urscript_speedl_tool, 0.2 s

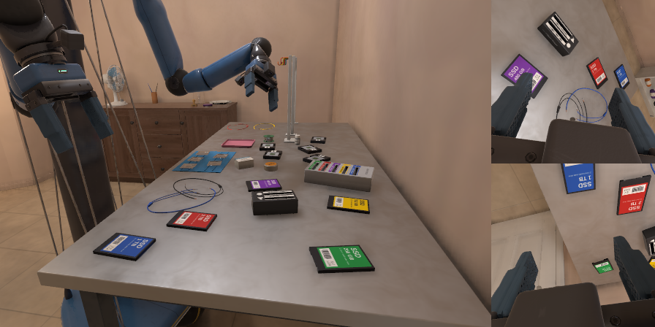R -282 108 487, 36 93 -9, 25 0 97, 86. L 46 95 869, -3 65 -76, -73 -53 -43, 86. Base. Camera 349, -1 32 95, 100 3 0

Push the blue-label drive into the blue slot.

speedl(in_tool([0.000, 0.000, 0.000, 0.00, 0.00, 0.00]), a=5) # right
rq_move(22) # right
speedl(in_tool([0.000, 0.002, 0.001, 0.00, 0.00, 0.00]), a=5) # left
rq_move(22) # left
set_base([0.069, 0.144, -0.07])
